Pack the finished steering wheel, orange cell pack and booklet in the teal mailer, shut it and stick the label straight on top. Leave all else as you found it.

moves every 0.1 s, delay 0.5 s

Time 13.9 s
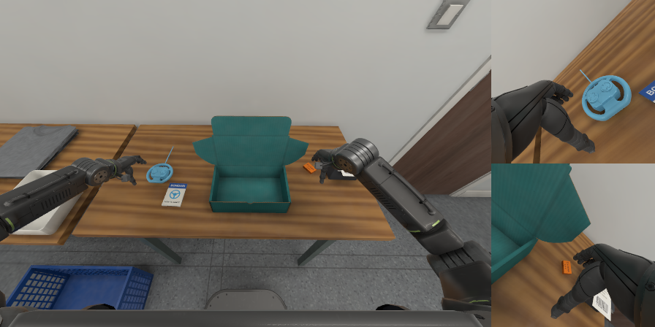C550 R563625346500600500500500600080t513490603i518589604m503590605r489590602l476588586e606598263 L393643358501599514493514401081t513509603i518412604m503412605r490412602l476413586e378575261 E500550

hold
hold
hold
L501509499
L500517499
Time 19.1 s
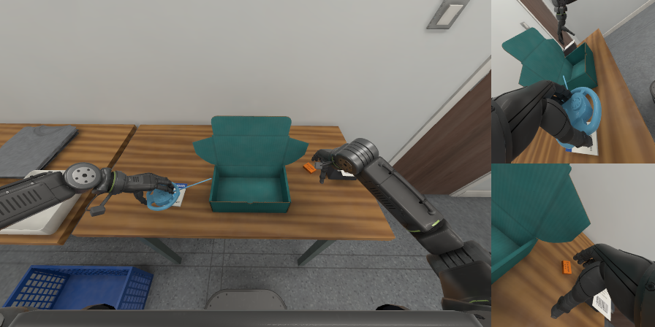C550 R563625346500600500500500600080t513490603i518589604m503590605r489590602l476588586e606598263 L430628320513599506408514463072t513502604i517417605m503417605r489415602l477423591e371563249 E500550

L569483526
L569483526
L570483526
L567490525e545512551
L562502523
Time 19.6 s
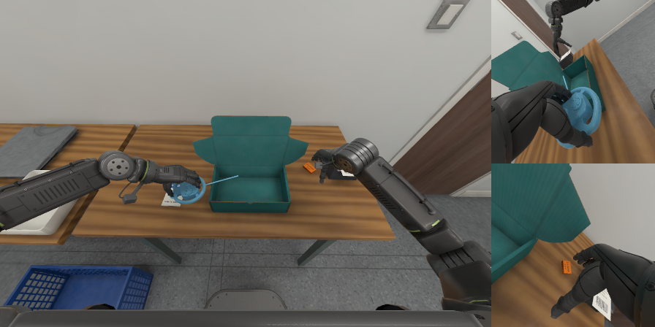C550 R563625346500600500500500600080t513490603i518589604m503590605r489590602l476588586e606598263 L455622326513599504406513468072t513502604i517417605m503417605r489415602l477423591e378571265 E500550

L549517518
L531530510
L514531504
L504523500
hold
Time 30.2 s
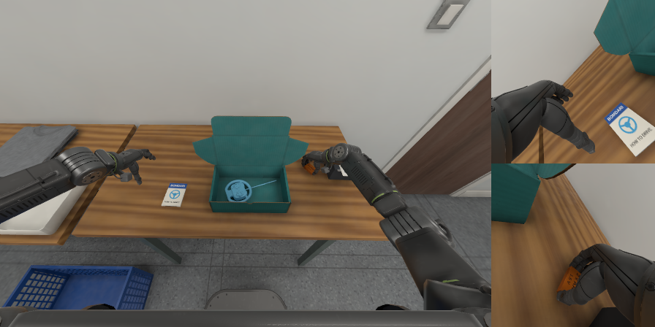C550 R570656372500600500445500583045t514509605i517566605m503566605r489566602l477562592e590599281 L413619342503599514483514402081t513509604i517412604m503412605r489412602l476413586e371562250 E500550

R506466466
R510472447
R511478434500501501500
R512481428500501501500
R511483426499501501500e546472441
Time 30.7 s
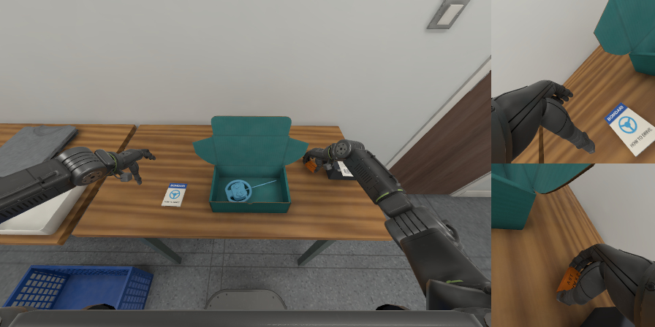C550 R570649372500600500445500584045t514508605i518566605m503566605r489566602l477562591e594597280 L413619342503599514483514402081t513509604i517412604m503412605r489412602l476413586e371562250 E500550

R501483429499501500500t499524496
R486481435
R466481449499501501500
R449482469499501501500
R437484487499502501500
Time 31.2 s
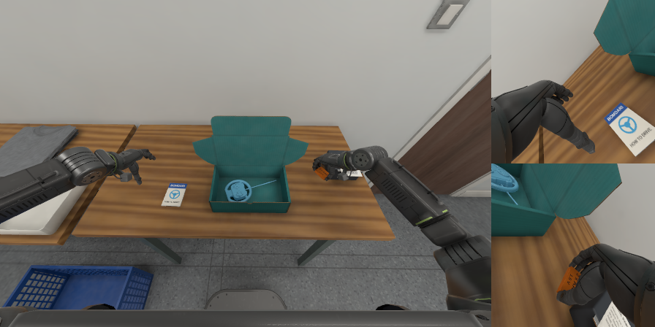C550 R574640349500600501447499585045t514508605i518566605m503566605r489566602l477562591e611593259 L413619343503599514483514402081t513509604i517412604m503412605r489412602l476413586e371563250 E500550

R430485500
R428486506
R427485508500501500500
R427485508e458523548
R427485508500501500500e461509554
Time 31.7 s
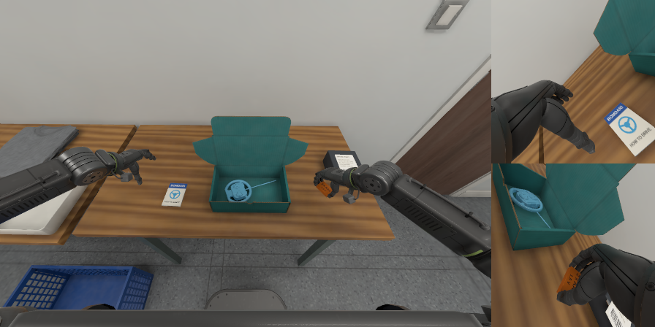C550 R562633332500600501448500586045t513508605i518565605m503566605r489566602l477562591e617588251 L413619343503599514483514402081t513509604i517412604m503412605r489412602l476413586e371563251 E500550

R436493507e468498549
R451505505501501501500e476497535
R470512503
R485511500
hold
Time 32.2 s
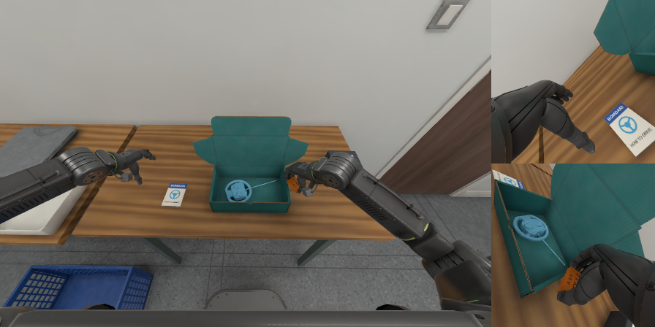C550 R534628335500600500450500587045t513508605i518565605m503566605r489566602l477562591e602600267 L413619343503599514483514402081t513509604i517412604m503412605r489412602l476413586e371563250 E500550

R499502499500500500500
hold
L501499499
hold
R501503499
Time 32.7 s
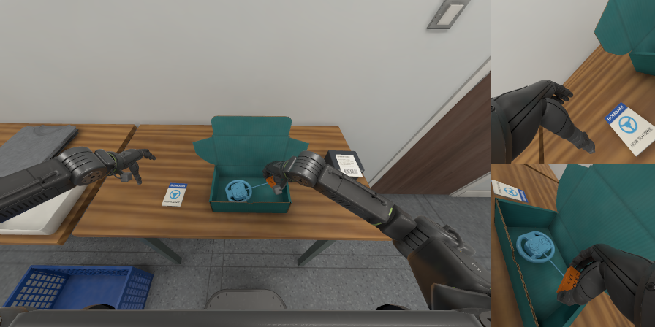C550 R521630336500600500451500587045t513508605i518565605m503566605r489566602l477562591e596600276 L413619343503599514483514402081t513509604i517412604m503412605r489412602l476413586e371562250 E500550

R502511499
R502523499t498524496r501496500
R502534498
R501543498
R501547498
R501544499
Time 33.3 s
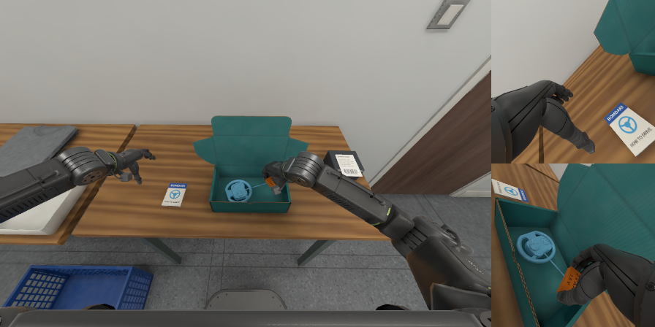C550 R521631336500600500451500587045t513508605i518565605m503566605r489566602l477562591e595600276 L414619342503599514483514402081t513509604i517412604m503412605r489412602l476413586e371562250 E500550

R501537499
R501527499t501524496
R501519499
R501511499
hold
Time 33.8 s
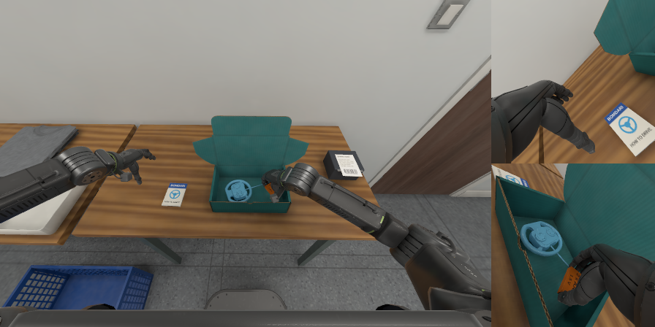C550 R521645336500600500451500587045t512508605i518565605m503566605r490567602l477562591e594605271 L414619342503599514483514402081t513509604i517412604m503412605r489412602l476413586e371562250 E500550

hold
hold
hold
hold
Lm500506500r500501500
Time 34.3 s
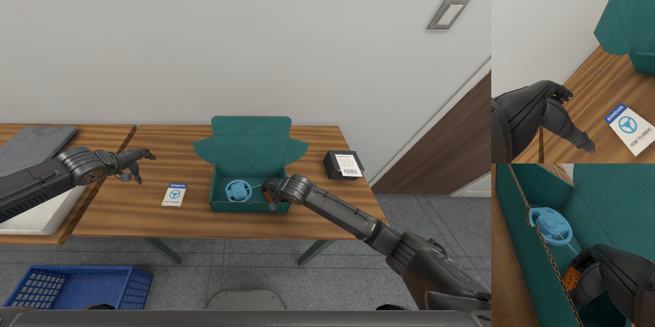C550 R521655336500600500451500587045t512508605i518565605m503566605r490567602l477562591e592607269 L414619343503599514483514402081t513509604i517412604m503412605r489412602l476413586e371563250 E500550

Rt502524496i499487497m501493498 Li498499500m500527495r500517500l501507503
Lt500501500i496499500m501545477r501541489l503531504
Li496499500m502541462r502551464l506550487
Lt500501500r502534456l505544464
Lm501507482r501513468l504521461
Lr501501486l500503477
Lm500500495l500499492
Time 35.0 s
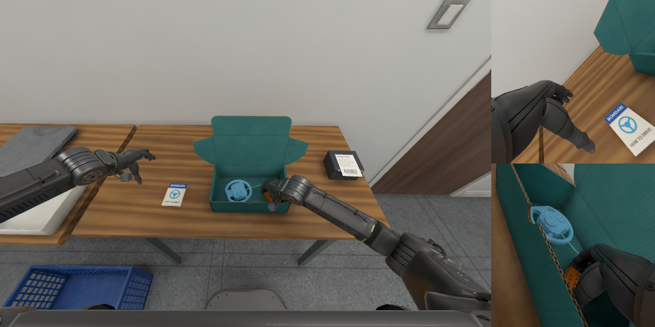C550 R521655336500600500451500587045t513508605i517565605m504566605r490566602l477562591e592607269 L414619343503599514483514402076t513509604i516411604m503431603r489423603l477418589e371563250 E500550

Rt500519498i500490499m500495499r500497499 Lt500499500i499500500r500499497
Rt500506500i500497500m500498500r500499500 Lm500500498
Rt500499500i500501500m500501500r500501500l500501500 Lr500500499l500500499
Rt500499500i500501500m500501500r500502500l500502500
Rt500499500i500502500m500502500r500502500l500503500
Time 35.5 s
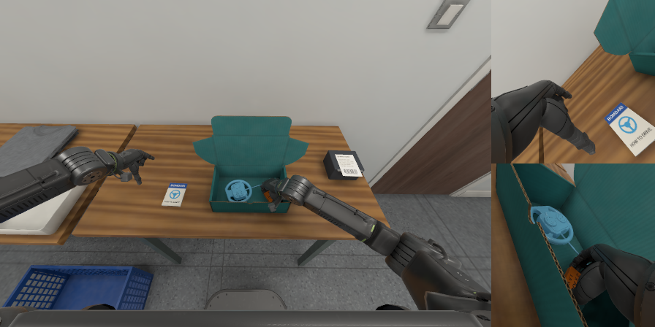C550 R521655336500600500451500587045t513508605i517565605m504566605r490566602l477562591e592607269 L414619343503599514483514402059t513510603i513413604m505464565r492467557l482467552e371563250 E500550

Rt500498500i500502500m500503500r500503500l500503500
Rt500495500i500507500m500506500r500507500l500507500
R500500499i500508500m500507500r500508500l501510500
Rt499498500i500506500l501509500
Rt499501500
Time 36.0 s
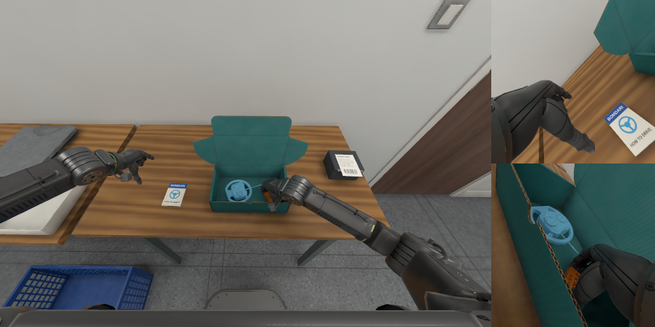C550 R521655336500600500451500587049t513506605i517567605m504567605r490568602l477563591e592607269 L414619343503599514483514402058t513509603i512413604m505463563r492466555l482467550e371563250 E500550

R501497499l500502500 L501500499500501501500
R501486499l500502499 L503502499500506501500
R501471499 L505506499499513501500
R504454500 L507510498499522502500
R509443500500501500500 L509514498498529502500
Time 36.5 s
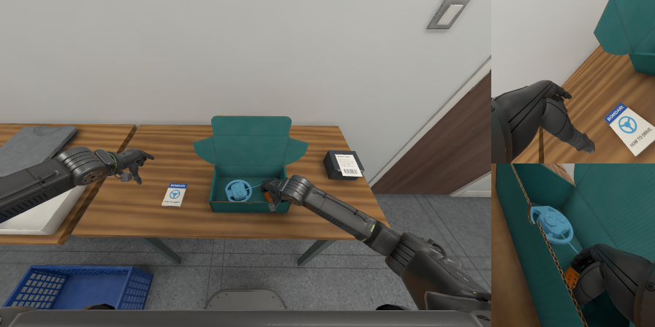C550 R521655336500600500451500587061t513502605i518575605m504575605r490576602l477575591e592607269 L414619343503599514483514402058t513509603i512413604m505463563r492466555l482467550e371563250 E500550

R524442502501504501500 L510515498498533502500
R540449503502507501500e532472496 L511516498498535502500e505508516
R555461504503509501500 L512516499499536502500
R565472505504510501500 L512515499499537502500
R570479505504511501500 L513515499499537502500
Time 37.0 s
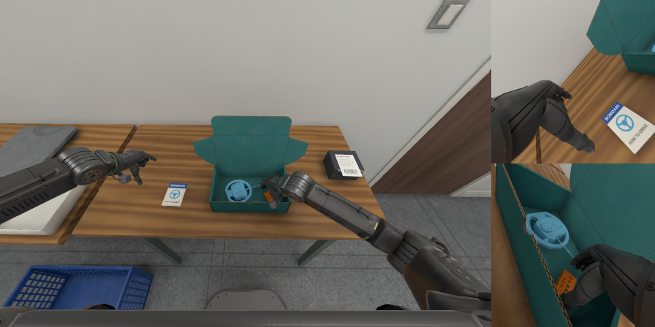C550 R522646336500600500451500587060t513503605i518575605m504575605r490576602l478575592e595604272 L415622342503599512468512406058t513509603i512413604m505463563r492466555l482467550e372563251 E500550

R572482505505511502500 L513516498499537502500
R572483506505511502500 L513516498499537502500
R572483506505511501500 L513516498499537502500
R573483506504511501500 L512516498499537502500
R571484506504511501500 L512517498499536502500
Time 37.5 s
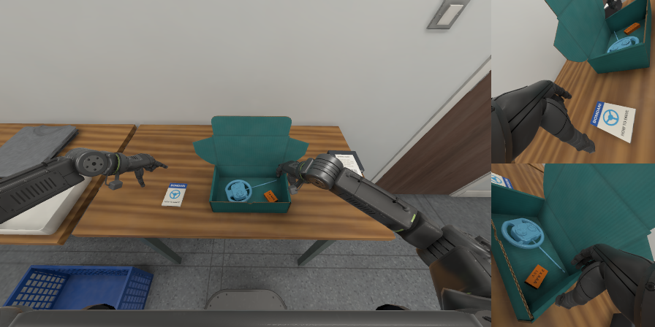C550 R539629338499600504460496591060t513503605i518575605m504575605r490576602l478575592e608593266 L419628342504600507429508430058t513509603i512413604m505463563r492466555l482467550e374568258 E500550

R564486505504510501500 L511519498498535502500
R553488504504508501500 L510523498498532502500
R536491502 L507530498499523502500
R519495501501503500500 L504534498e518515518
L502528498
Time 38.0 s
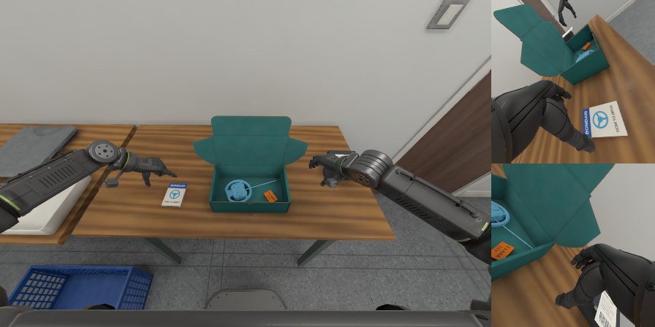C550 R567623341498599510474490596060t513503605i518575605m504575605r490576602l478575592e621578253 L423635341504600503404504472058t513509603i512413604m505463563r492466555l482467550e381576268 E500550

hold
hold
hold
hold
hold
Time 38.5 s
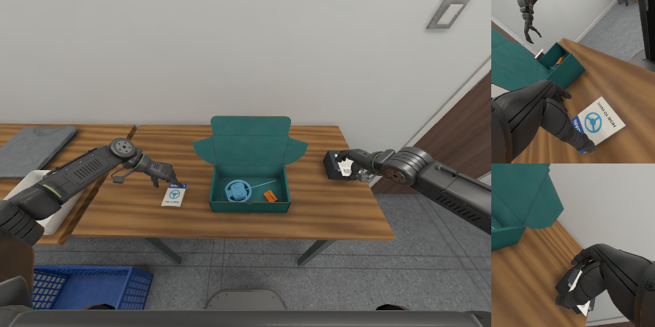C550 R583619343497599514482486597060t513503605i518575605m504575605r490576602l478575592e624570248 L426646341502600500400502505058t513509603i512413604m505463563r492466555l482467550e388582276 E500550

hold
hold
L499499500
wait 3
L500508499500499500500
L500515499
L501520499
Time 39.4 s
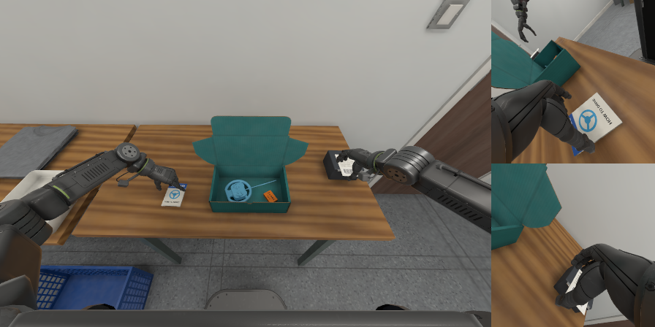C550 R583619343498599514483486597060t513503605i518575605m504575605r490576602l478575592e625570248 L426649341502600500400502506058t513509603i512413604m505463563r492466555l482467550e389582276 E500550

R499500499 L501519499500499500500
L500517499
L500514499
L500509499
L500505499
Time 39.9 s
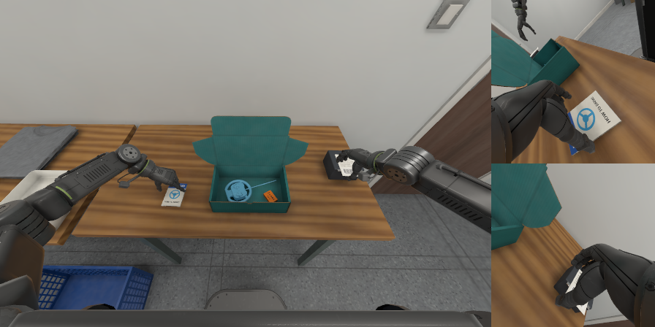C550 R583619343498599514483486597060t513503605i518575605m504575605r490576602l478575592e625570248 L426652341502600500400502505058t513509603i512413604m505463563r492466555l482467550e390584277 E500550

hold
hold
hold
R500499499 Lt500492500i500505501
Lt500491498
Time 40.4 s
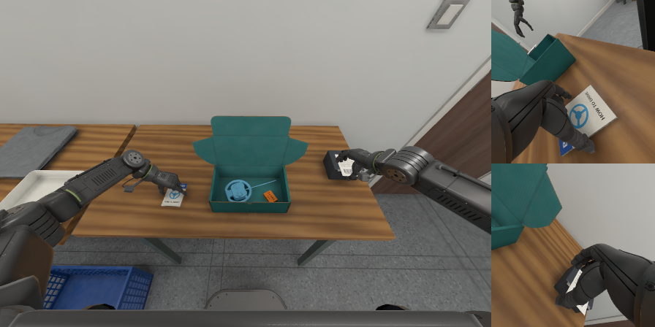C550 R583619343498599514483486597060t513503605i518575605m504575605r490576602l478575592e625570248 L426657341502600500400502504058t513509603i512413604m505463563r492466555l482467550e392587277 E500550

Lt500491496i500505499
Lt500493495i500505496
Lt500492500i500507501
Lt500485504i501518504m500500498r500500498l500500498
Lt501485504i501518504m500500497
Lt501483500i501521500r500500497l501500498
Lt501487498i501515500m500500497l501500498
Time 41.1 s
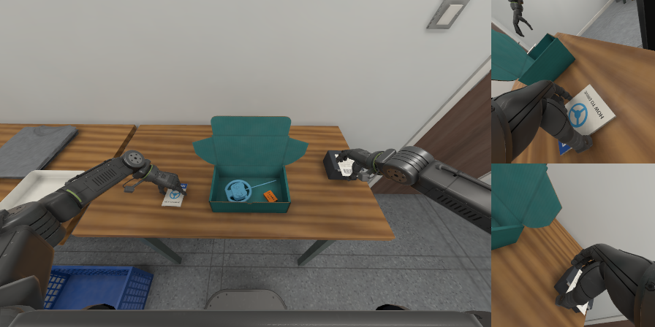C550 R583619343498599514483486597060t513503605i518575605m504575605r490576602l478575592e625570249 L426658341502600500400502504048t513501601i512417604m505463563r492466555l482467550e392587278 E500550

L499503499t501487497i501512499r500500498
Lt501486498i501514500m500500497r500500498l500500498
Lt500486497i501517499r500499498
Lt500486497i501520499m500500498l500499499
L501502498
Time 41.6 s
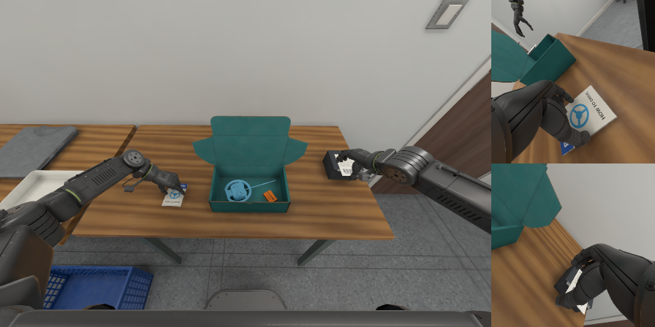C550 R583619343498599514483486597060t513503605i518575605m504575605r490576602l478575592e624570249 L426657342502600500400502504039t513496603i512426606m505463560r492466553l482467548e392586278 E500550

L501501498t500484497i501523499m500499498r499499499l500499499
Lt501483496i502524498
L500501499t501482496i502525498r500499498l500499499
Lt501482495i502527497l500499499
Lt500481495i501529497m500500499
Lt500480495i501530497l500500499
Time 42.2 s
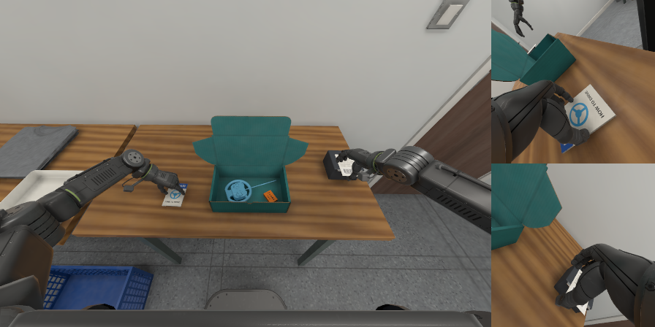C550 R583619343498599514483486597060t513503605i518575605m504575605r490576602l478575592e624570249 L426657341501600500400501504037t513493603i513423606m505463556r492466550l482466545e392586278 E500550

Lt500479494i501532496r500499499
L500500499
hold
L500499499i502530496m500500499
L500497499
L500494499
L500491499i502532496
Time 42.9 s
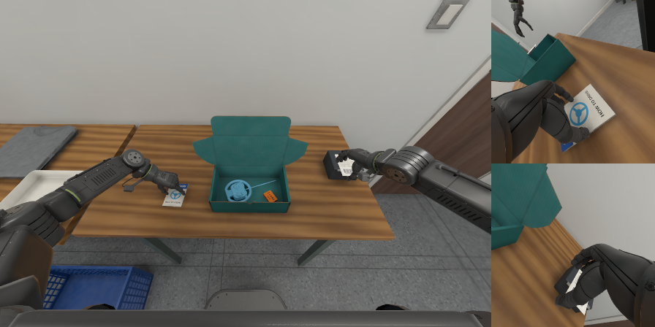C550 R583619343498599514483486597060t513503605i518575605m504575605r490576602l478575592e624570249 L426657341501600500400501504037t514492604i513423605m505462554r492464548l482465543e392586278 E500550

L500487499
L500485499
L500485499
L499487499
hold
hold
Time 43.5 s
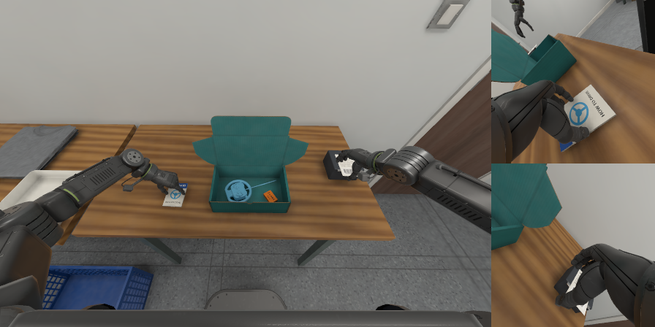C550 R583619343498599514483486597060t513503605i518575605m504575605r490576602l478575592e625570248 L426655341502600500400502504036t514491604i514422605m505462553r492464547l482465543e391585277 E500550

hold
hold
hold
L500485499
L501470499
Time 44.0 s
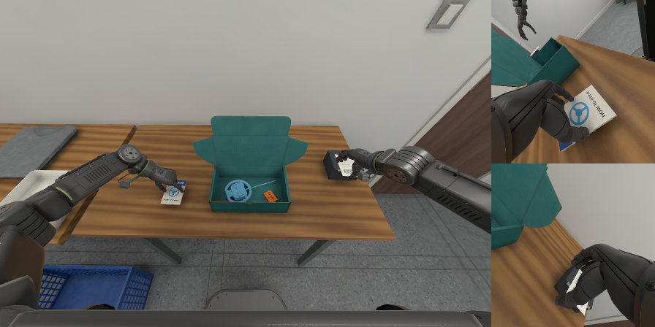C550 R583619343498599514483486597060t513503605i518575605m504575605r490576602l478575592e625570248 L426650341502600500400502504036t514491604i514422605m505462553r492464547l482465543e389584276 E500550

L503450499e487478497
L508440499e487474498
L524443499
L543455499500499500500
L559474499
L570490500
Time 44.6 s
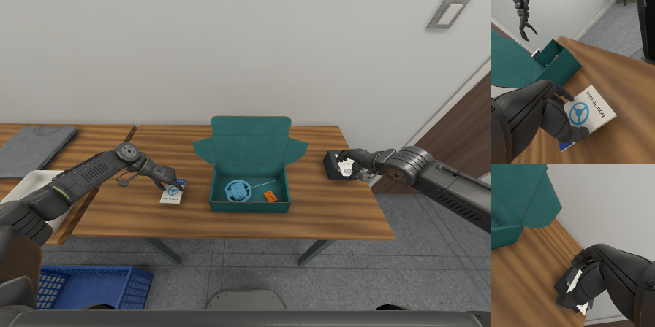C550 R583619343498599514483486597060t513503605i518575605m504575605r490576602l478575592e625570248 L426645341502600500400502504036t514491604i514422605m505462553r492464547l482465543e387581275 E500550

L574499500
L576504500500499499500e529511528
L577505499
L577506499
L577506499500499499500
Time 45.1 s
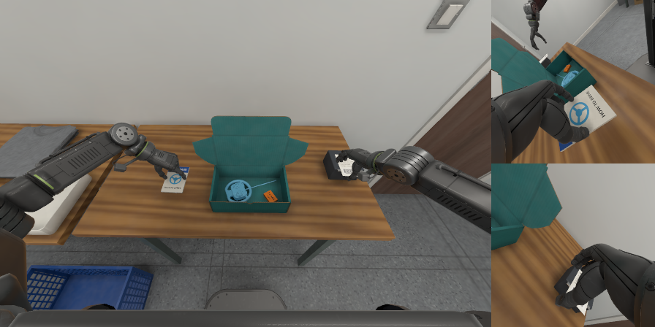C550 R583619343498599514483486597060t513503605i518575605m504575605r490576602l478575592e625570249 L439628341501600500400501503036t514491604i514422605m505462553r492464547l482465543e387576279 E500550

L575506500
L567505500
L556504499501499500500e537505521
L537502499
L520501499
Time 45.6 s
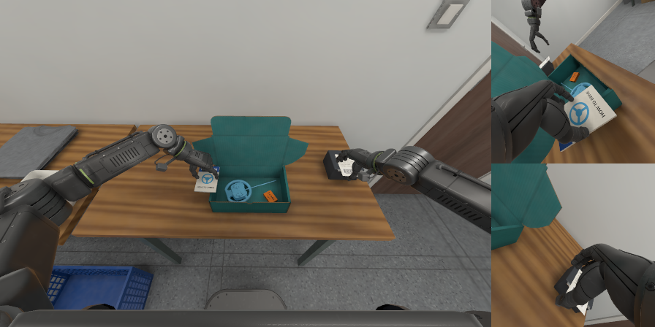C550 R583619343498599514483486597060t513503605i518575605m504575605r490576602l478575592e624570248 L469629342501600500400501502036t514491604i514422605m505462553r492464547l482465543e400581289 E500550

hold
hold
hold
hold
L499513499
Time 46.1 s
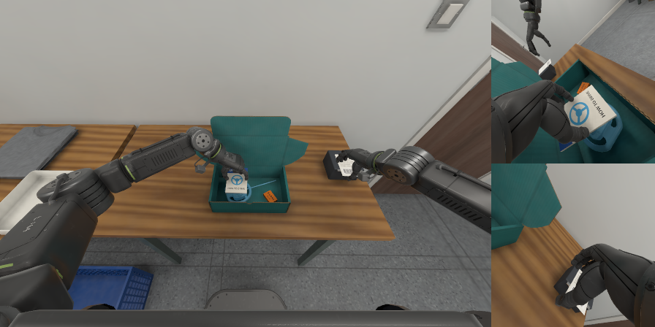C550 R583619343498599514483486597060t513503605i518575605m504575605r490576602l478575592e624570248 L491631342501600500400501501036t514491604i514422605m505462553r492464547l482465543e412583297 E500550

L498527499
L498536499
L498537499
L498531498
L499523498
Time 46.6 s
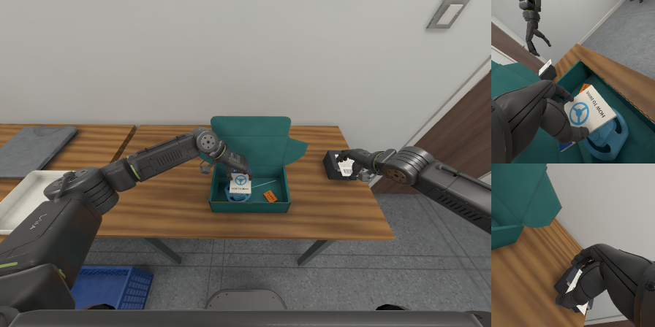C550 R583619343498599514483486597060t513503605i518575605m504575605r490576602l478575592e624570248 L493632342502600500400502501036t514491604i514422605m505462553r492464547l482465543e413583297 E500550

L499514498
hold
hold
hold
hold
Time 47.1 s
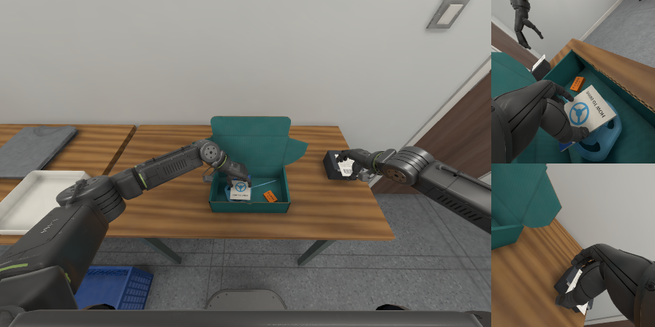C550 R583619343498599514483486597060t513503605i518575605m504575605r490576602l478575592e624570248 L492645342502600500400502501036t514491604i514422605m505462553r492464547l482465543e415589295 E500550

Lt500489498i500516500
Lt501500500i500500499
Lt500501501i500499501
Lt500502501i500498501
Lt500503502i500497501
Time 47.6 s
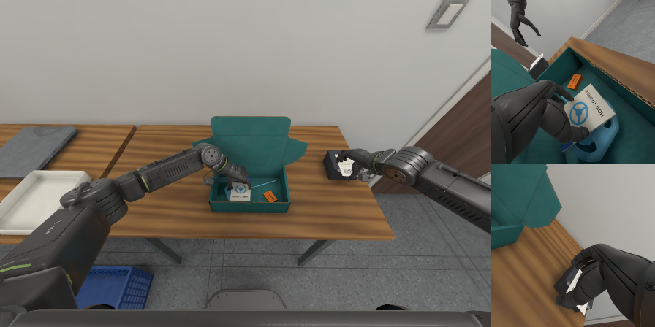C550 R583619343498599514483486597060t513503605i518575605m504575605r490576602l478575592e624570248 L492647342502600500400502501036t514491604i514422605m505462553r492464547l482465543e416590295 E500550

Lt500505502i500496500
Lt499513500i499493498m500501504r500500501l500501503
Lt499518498i499493498m500500505r500503503
Lt499514497i499496498m500500505r500501503l501502503
Lt499507498m500500505r500501505l501502503
Lt500501500i500499500m500500504r500501504
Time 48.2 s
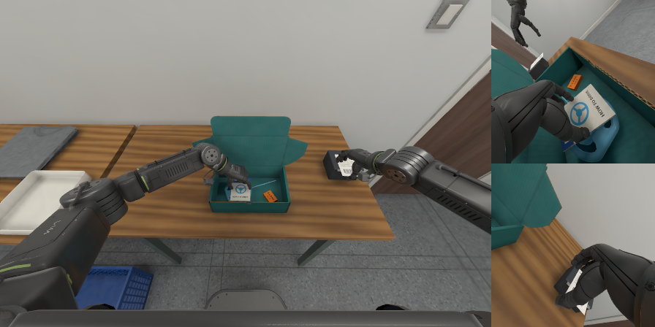C550 R583619343498599514483486597060t513503605i518575605m504575605r490576602l478575592e624570249 L492647342502600500400502501039t514492605i514419606m505462553r492464547l482465543e416590295 E500550

Lm500500503r500501504
Lm500500502l500500501
Lt500499500
hold
Ll500499501
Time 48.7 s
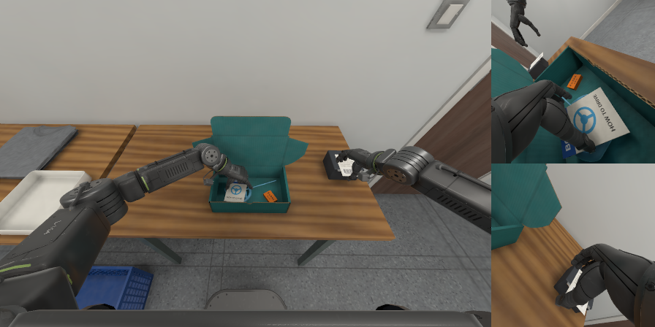C550 R583619343498599514483486597060t513503605i518575605m504575605r490576602l478575592e624570248 L492647342502600500400502501058t513510603i513415605m505463560r492466552l482468548e416590294 E500550

hold
hold
hold
hold
hold
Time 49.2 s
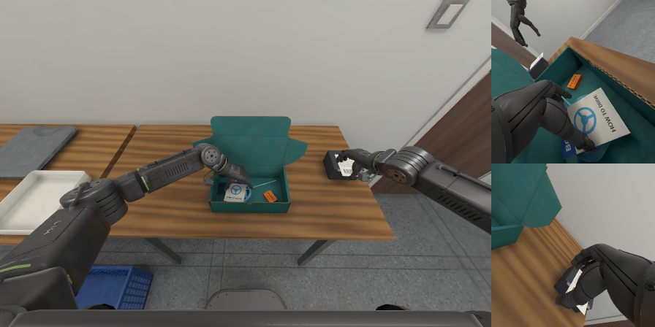C550 R583619343498599514483486597060t513503605i518575605m504575605r490576602l478575592e624570248 L492647342502600500400502501058t513508604i513413604m505463562r492466555l482468549e416590294 E500550

hold
L499491499
L499475499
L499460500
L499451499e491478508
L500456499e493479508
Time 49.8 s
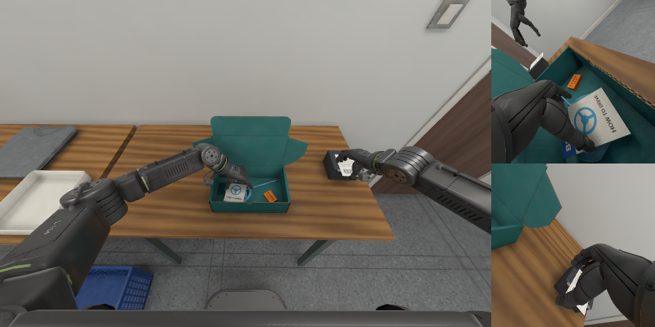C550 R583619343498599514483486597060t513503605i518575605m504575605r490576602l478575592e624570248 L492647342502600500400502501058t513509604i513413604m505463562r492466555l482467550e416590294 E500550

L499471499
hold
hold
hold
hold
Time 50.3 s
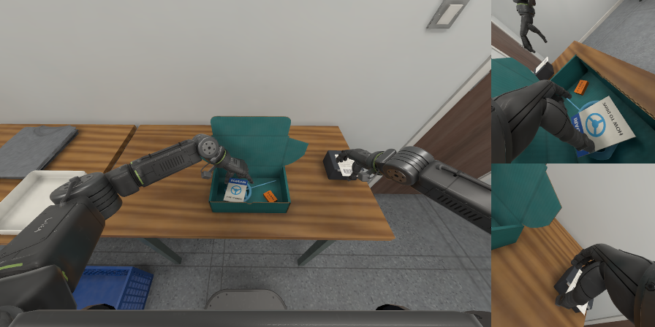C550 R583619343498599514483486597060t513503605i518575605m504575605r490576602l478575592e624570248 L492634342502600500400502501058t513509604i513413604m505463562r492466555l482467550e413584296 E500550

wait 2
Lt500501500i501499500m500500508r500500503l500500501
Li503499500m499494525r499499520l501502510
Lt500501500i504499500m498471539r498479542l500494530
Lt500501500m499454533r497457543l495468539
Li502499500m499458517r498446525l493449526
Lm500473503r500466506l495456508
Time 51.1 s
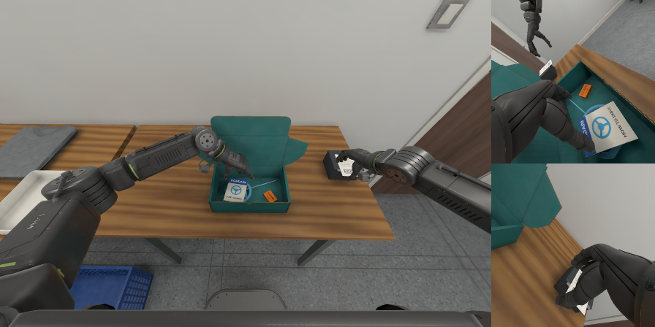C550 R583619343498599514483486597060t513503605i518575605m504575605r490576602l478575592e624570248 L492631342502600500400502501058t513509604i513413604m505463562r492466555l482467550e412583297 E500550

Lm500487500r500482498l498474495
Ll500489495
Rt500499500i500502500m500501500 Lm500498500r500496499
Rt500492499i500510497m500506499r500502499l499503499 Lr500498500
Rt499480495i500522492m500517495r500511498l498508497 Ll501500500
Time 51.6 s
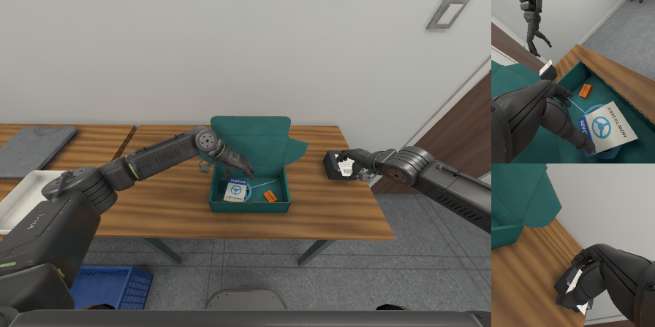C550 R583619343498599514483486597060t513503605i518575605m504575605r490576602l478575592e624570248 L492631342502600500400502501081t513510603i517411604m503419606r489421604l477430592e412583297 E500550

Rt500472488i500526489m500524492r500522493l498517492 Ll500501501
Rt499475486i500524487m500528487r500526490l498522486
Rr500523488l498523481 Ll500499500
Rt501494494m500511493
Rt501497497r500507495
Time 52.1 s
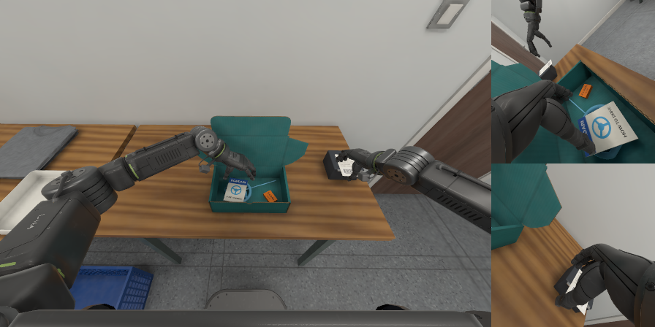C550 R583619343498599514483486597069t512499604i518582604m504579605r490578602l478575591e624570248 L492631342502600500400502501081t513510603i518411604m503411606r489410602l476413586e412583297 E500550

hold
R499499499500497499500t500504504i500495504m500495504r500494505l502494506 L494496499501501500500t500495501i500505501m500505500r500505500l500504502
R499499499501492498500t500510508i500490508m500489509r500488509l502490511 L484491500505505500500t500490501i500510501m500510500r500511500
R499499499502484495500t500511508i500489508m500488509r500488509 L470485500509511500500t500494502i500504501m500503500r500507500l500503502
R499499498502477493500t500508506i500489508m500488508r500487508l501491508 L456479501513516501500t500480502i500510502m500506500r500506500l500503501
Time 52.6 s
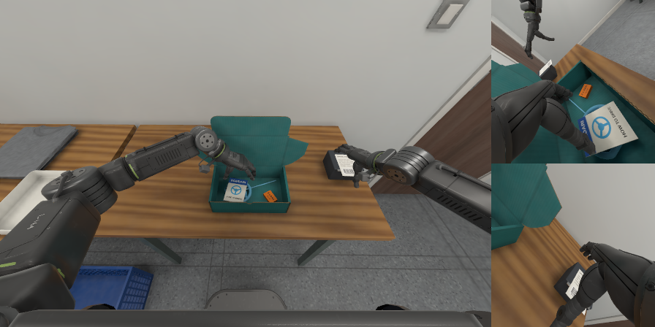C550 R583619343498599514483486597080t512470590i518610590m504610591r489610589l475604571e624570248 L492631342502600500400502501081t513510603i518411604m503411606r489410602l477413586e412583297 E500550

R498499498503471491500t500505503i500489507m500488507r500488506l500490508 L446474501516520501500t500496500i500503500m500503500r500502500
R498499498503468491500t500503502i500489506m500488505r500488504l500491506 L441472502517522502500t500501499m500504500r500503500
R498498499503467491500t500505502i500487504m500488502r500489502l500490506 L439470504518523502500t500506498m500503500
R499499499503466490500t500506504i500488503m500489501l501493504 L440469507518524501500t500492500i500503500m500504500
R499499499503466490500t500508504i500492501m500494500r500494500 L441468511518524500500t501471497i500514500m500509499
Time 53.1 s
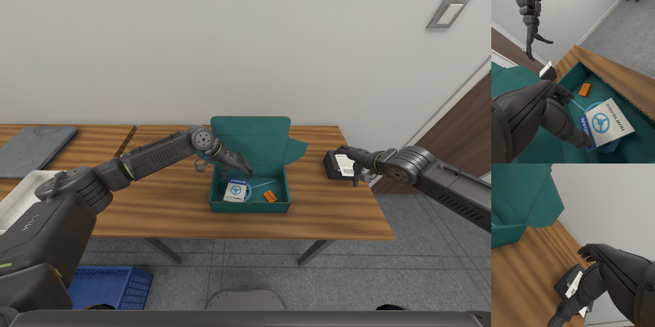C550 R583619343499599514473486595080t513478597i518600598m504600599r489599597l476596580e624569248 L487628342502600506400501508073t513503605i518418606m503417606r489419602l477418589e407581295 E500550

R499499499503466490500t500510503i500495500m500495500r500495500l500497501 L443467515518523498500t500502500i500500499m500500499l500502501e477478486
R499499498503466490500t500512502i500497500r500496500l500498501 L444466520517523497500i500495499m500497500e480471489
R499499498503466490500t500510501i500501500m500499500 L446465524517522495500e485467495
R499499498503467491500t500510502i500494500m500496500 L451466525516521495500t500507499i500497500l500499500e491466500
R499499499503471492500t500498499i500499500m500499500 L458470524514518495500e496470503
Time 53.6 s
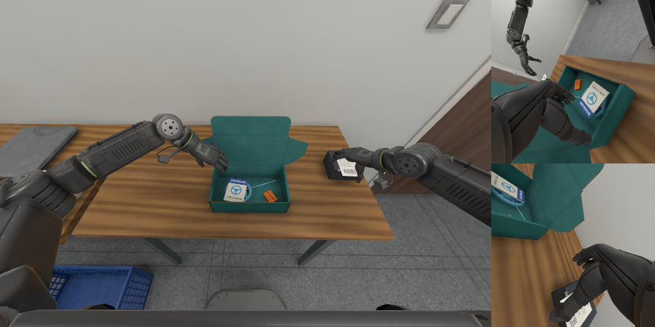C550 R583619343505598518434489575080t513486602i518582605m504582605r490583602l477582589e624569250 L465617345505596528407495536057t513494605i518424606m503424606r489422602l477421590e394575287 E500550

R500499499502478494500t500501500 L467476518511514497500e498476502
R500499499501486496500t500516500i500493501m500496500 L480485511507509498500
Rt500499499i500501500m500501500
Rt500501500i500499500m500499500
Rt500493499i500505499m500502500
